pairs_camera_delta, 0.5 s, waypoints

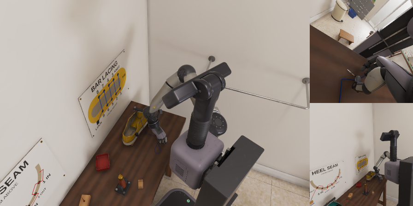R 34 218 1276, -4 66 75, 65 59 -48, 9, tips 14 24 91, 14 55 92, 6 36 62, -8 34 55. Base. Camera 1098, 0 -69 -73

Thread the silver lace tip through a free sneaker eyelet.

position x=+2 y=+16 z=+17 rotation rx=+2.7 ry=-4.1 rz=+0.0 grip=-4 thumb thumb_x=+0 thumb_y=+3 thumb_z=-2 index index_x=+1 index_y=-7 index_z=-2 middle middle_x=+0 middle_y=+0 middle_z=-1 ring ring_x=+0 ring_y=+0 ring_z=+0 | base forward=+0 left=+0 turn_left=+0.0
